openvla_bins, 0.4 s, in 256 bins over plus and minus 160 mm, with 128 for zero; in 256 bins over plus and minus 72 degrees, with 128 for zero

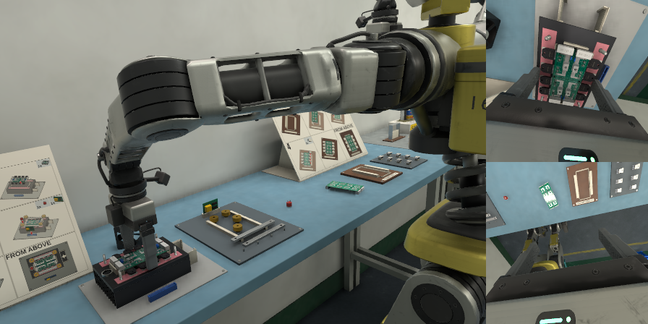R 396 -266 1023, 7 96 28, 75 -24 62, 110. L -209 183 729, 8 96 28, 65 17 -74, 95. Base. Camera 428, -7 -96 -28

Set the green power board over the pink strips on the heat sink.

128 128 128 128 128 128 255 128 129 128 128 128 128 244 128 128 128
